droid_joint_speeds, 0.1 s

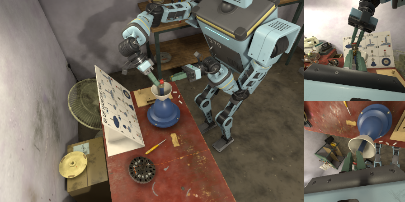R joints 132 5 -105 48 -34 81 45, 585 43 1039, -27 53 -81, -18 -85 -50, 13. L joints 31 -10 -29 138 -21 -56 163, 500 64 1035, 98 -21 -1, -20 -91 -38, 11. Torso joints 392. Camera 958 695 1733, -31 -60 -74, -83 54 -9

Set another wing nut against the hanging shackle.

[0.00, 0.00, 0.00, -0.01, 0.00, 0.01, -0.01, 1.00, 0.09, -0.05, 0.05, -0.14, 0.03, 0.04, 0.00, 1.00, 0.000]
